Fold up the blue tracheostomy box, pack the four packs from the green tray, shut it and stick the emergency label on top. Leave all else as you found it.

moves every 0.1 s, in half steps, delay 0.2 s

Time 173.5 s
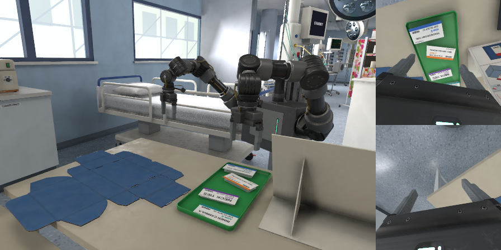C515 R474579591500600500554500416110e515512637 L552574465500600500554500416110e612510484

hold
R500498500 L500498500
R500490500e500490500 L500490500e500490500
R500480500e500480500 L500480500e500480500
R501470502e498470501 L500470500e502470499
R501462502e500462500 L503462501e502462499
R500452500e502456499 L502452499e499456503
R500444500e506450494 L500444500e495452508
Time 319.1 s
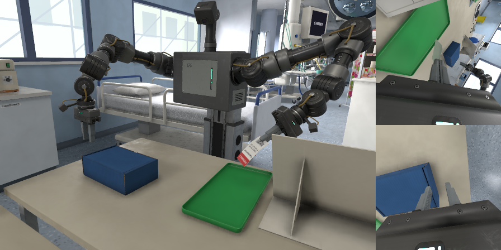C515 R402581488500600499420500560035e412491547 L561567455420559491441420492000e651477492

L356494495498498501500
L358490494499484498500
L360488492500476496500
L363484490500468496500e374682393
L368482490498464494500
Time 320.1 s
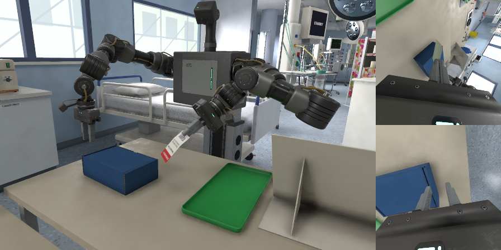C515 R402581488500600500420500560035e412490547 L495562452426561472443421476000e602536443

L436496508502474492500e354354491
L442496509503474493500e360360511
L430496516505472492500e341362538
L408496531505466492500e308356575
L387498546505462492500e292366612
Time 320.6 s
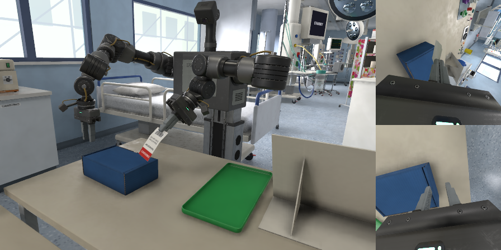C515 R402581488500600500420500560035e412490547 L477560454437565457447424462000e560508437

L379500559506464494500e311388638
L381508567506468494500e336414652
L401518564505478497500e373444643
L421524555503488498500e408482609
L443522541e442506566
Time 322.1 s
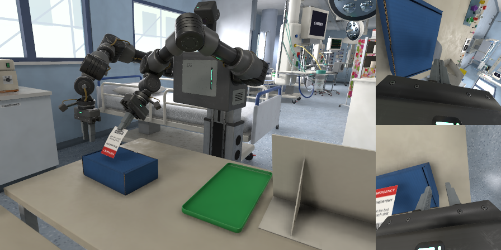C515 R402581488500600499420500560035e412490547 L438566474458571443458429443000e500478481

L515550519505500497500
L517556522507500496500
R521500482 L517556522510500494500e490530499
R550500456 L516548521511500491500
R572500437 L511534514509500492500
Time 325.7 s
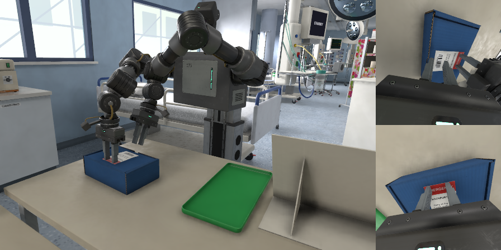C515 R431592464498600497419500559035e442506526 L453581482475592468441460430029e503476478

R500492500 L580488439509530485500e593494423
R505480508 L578490440508528483509e595504425
R523482535 L578492440508528483500e590506437
R539494553500500500500 L579492442508528483500e588504448
R529510541 L577492441508528483500e589514450
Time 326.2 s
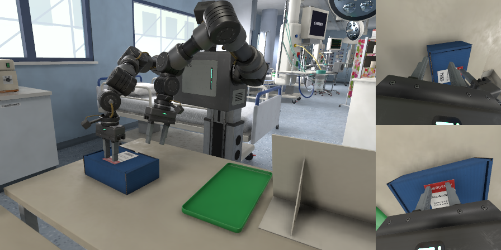C515 R431590465498600497420500559035e440504527 L472576468482597481421475444050e526472459

R512520519 L578494440508528483500
R503524501 L579496438509528485500e585520462
R501516497 L570494443507526486500e572518471
L542496469e540512484
R500506500 L513498487
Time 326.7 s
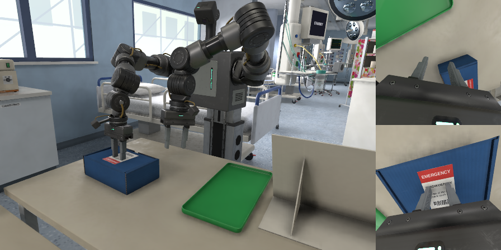C515 R436592471498600497420500559035e432501531 L492575453492599492407490464050e548475448

R500490500
R506478510
R527478535 L500500500500500500500
R542492554
R530510543
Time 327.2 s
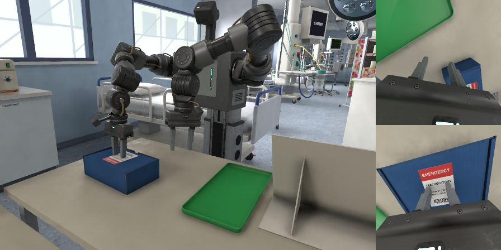C515 R437590472498600497420500559035e431500532 L495574450494600493406492468050e553476446

R509522518
R501526502
R501520497
hold
R500504500
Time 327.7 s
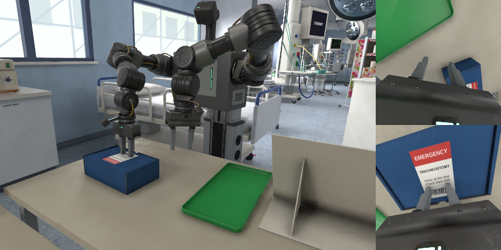C515 R442593479498600497420500559035e426499535 L495574450494600493406492468050e553476446

R500488500
R501476502
R501476502
hold
hold
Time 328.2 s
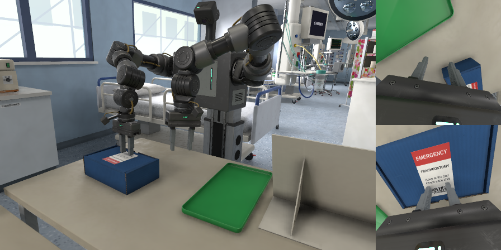C515 R442590479498600497419500559035e426498535 L495574450494600493406492468050e553476446

R499500498
hold
hold
R479462516500500500507e485466517
R455430534500500500515
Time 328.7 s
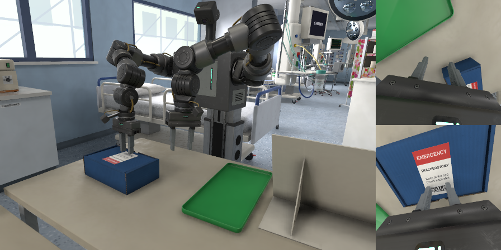C515 R442589479498600497419500559035e426497535 L495574450494600493406492468050e553476446

R425430553
R407458567500500500512
R394480572
R394488572 L498500501
R395492574
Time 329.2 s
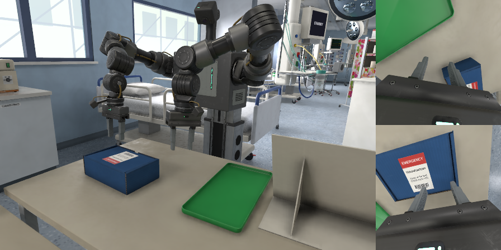C515 R426577490498600497419500559058e415487546 L495574450494600493406492468050e553476446

R395490574e442484580
R398490575
R402492570500500500503
R435494547
hold
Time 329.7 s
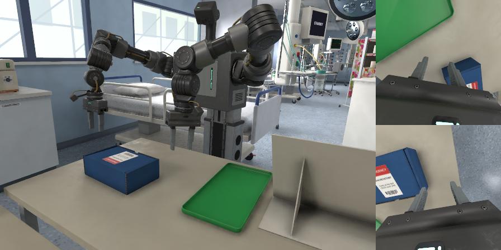C515 R401575508498600497419500559058e399484566 L495574451494600493406492468050e553476446

hold
hold
R502500499
hold
hold
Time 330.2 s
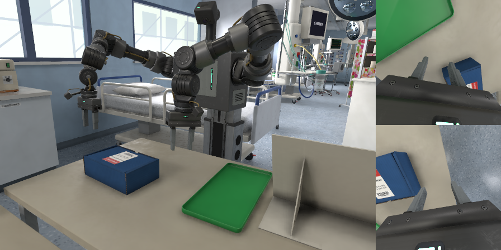C515 R395575512498600497419500559061e395484572 L496574450494600493406492468050e553476446

hold
hold
hold
hold
hold
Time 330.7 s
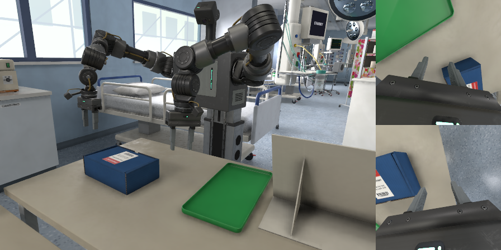C515 R395575512498600497420500559061e395484572 L495574450494600493406492468050e553476446

hold
hold
hold
hold
hold
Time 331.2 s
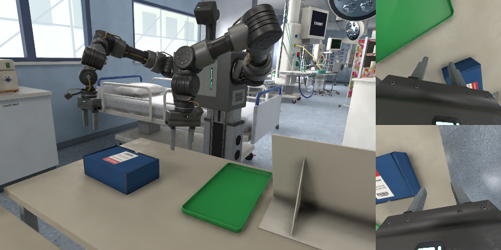C515 R395575512498600497419500559061e395484572 L495574450494600493406492468050e553476446

hold
hold
hold
hold
hold
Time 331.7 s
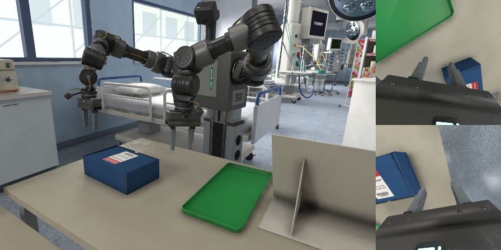C515 R395575512498600497419500559061e395484572 L495574451494600493406492468050e553476446

done
